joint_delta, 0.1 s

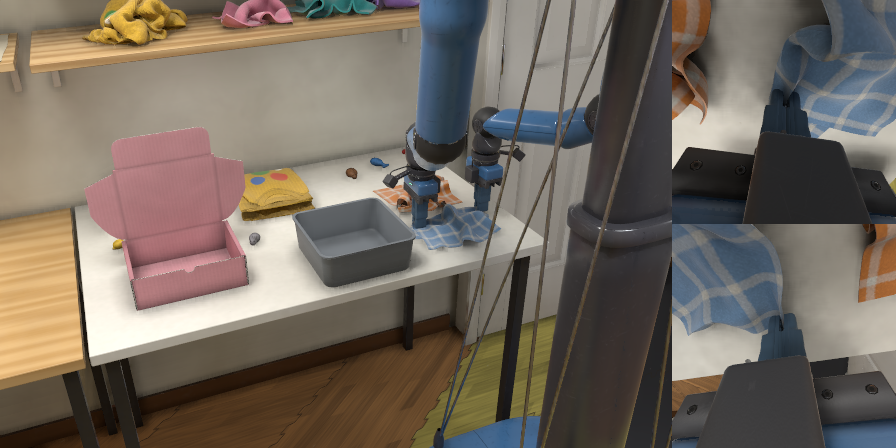R joints -16 6 73 0 -79 -74, 444 -111 804, 1 -1 -100, 100 0 1, 3. L joints -23 11 65 0 -76 -71, 449 63 794, -1 1 -100, -100 6 1, 4. Torso joints 817. Base. Camera -831 763 1584, 82 -31 -48, -37 -93 -3

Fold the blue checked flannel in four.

R499485547500468501501 L503478557500466497502 B500500500
